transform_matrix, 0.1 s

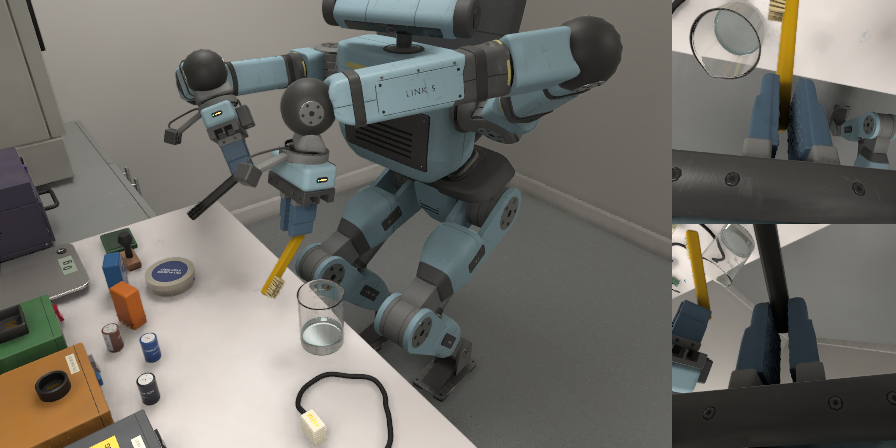R 643 132 201, 7 58 -81, -57 -64 -50, 10. L 683 335 188, 20 0 -98, -10 -99 -2, 11. Camera 1084 869 600, -57 -63 -53, -74 68 -2
right matrix: 0.816 -0.575 0.065 0.643 -0.500 -0.644 0.578 0.132 -0.290 -0.504 -0.813 0.201; gripper: 0.010
left matrix: 0.975 -0.103 0.197 0.683 -0.105 -0.994 0.000 0.335 0.196 -0.021 -0.980 0.188; gripper: 0.011

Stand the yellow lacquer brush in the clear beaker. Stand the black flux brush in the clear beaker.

right matrix: 0.741 -0.669 0.067 0.649 -0.537 -0.529 0.657 0.168 -0.403 -0.523 -0.751 0.218; gripper: 0.000
left matrix: 0.988 -0.132 0.076 0.682 -0.133 -0.991 0.002 0.350 0.075 -0.012 -0.997 0.207; gripper: 0.000
